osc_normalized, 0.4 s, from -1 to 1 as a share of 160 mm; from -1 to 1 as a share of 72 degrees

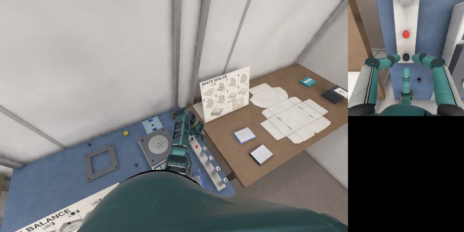R 450 -260 61, 0 0 -100, 37 93 0, 31, tips 0 -24 152, 21 12 152, -21 12 152. Base. Camera 100 -22 839, 56 -18 -81, -30 -95 0

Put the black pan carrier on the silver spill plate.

[0.000, -0.001, -0.045, 0.000, 0.000, 0.000, 0.57, 0.000, 0.000, 0.000, 0.000, 0.000, 0.000, 0.000, 0.000, 0.000, 0.000, 0.000, 0.000]
